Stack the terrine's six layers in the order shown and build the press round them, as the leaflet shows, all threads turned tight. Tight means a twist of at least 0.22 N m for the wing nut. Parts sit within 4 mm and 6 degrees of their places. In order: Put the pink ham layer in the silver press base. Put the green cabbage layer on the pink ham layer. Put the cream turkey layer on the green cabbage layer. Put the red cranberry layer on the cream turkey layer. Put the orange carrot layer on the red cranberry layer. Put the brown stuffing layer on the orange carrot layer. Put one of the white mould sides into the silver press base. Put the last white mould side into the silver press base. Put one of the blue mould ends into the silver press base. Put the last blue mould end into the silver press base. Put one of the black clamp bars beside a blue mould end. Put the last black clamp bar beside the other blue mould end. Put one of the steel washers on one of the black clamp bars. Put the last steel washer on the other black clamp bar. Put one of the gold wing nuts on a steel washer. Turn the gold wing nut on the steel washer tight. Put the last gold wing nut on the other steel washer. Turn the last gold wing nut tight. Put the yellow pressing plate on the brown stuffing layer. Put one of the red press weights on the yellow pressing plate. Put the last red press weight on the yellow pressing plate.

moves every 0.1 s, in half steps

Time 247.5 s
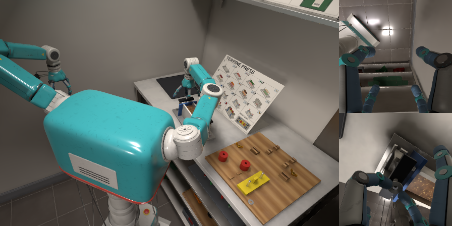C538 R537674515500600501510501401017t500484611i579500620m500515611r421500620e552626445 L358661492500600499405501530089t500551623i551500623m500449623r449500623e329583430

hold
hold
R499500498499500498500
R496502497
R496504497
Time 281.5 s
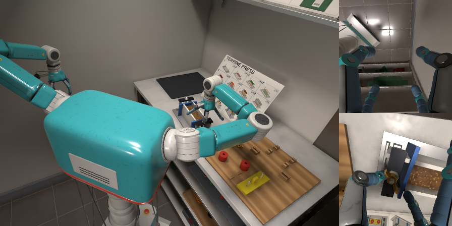C538 R557674464501600499516501599042t500473623i596500609m500529623r408500612e593632403 L358661492500600499405501530089t500551623i551500623m500449623r449500623e329583430

R483498502500488500500t500497501
R502500490500478500500t500501500m500496500r495500496
R513500482500474500500m500488500
R513500482500474500500
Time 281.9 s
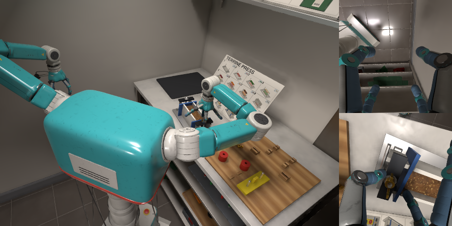C538 R556675463501600499502501600041t500471624i596500609m500525623r406500611e593632403 L358661492500600499405501530089t500551623i551500623m500449623r449500623e329583430

R508498489500484500500t500505499m500497499r498500498
R503498496t500514495i497500502m500489494r501500500
Rt500508500i501500500m500496500r499500499
Rt500503500i501500500m500498500
